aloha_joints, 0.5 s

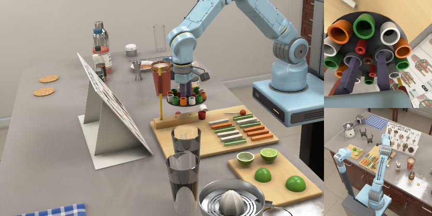R joints -13 39 17 83 -28 67 54, 598 234 134, 3 5 -100, 66 75 6, 35. Torso joints 575. Base. Camera 930 1490 714, -18 -89 -43, -97 23 -8
[-0.218, 0.675, 0.295, 1.448, -0.495, 1.167, 0.945, 0.49, 0.575, 0.000, 0.000, 0.000]

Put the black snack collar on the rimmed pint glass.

[-0.053, 0.556, 0.218, 1.547, -0.411, 1.189, 0.968, 0.35, 0.576, 0.000, 0.000, 0.000]
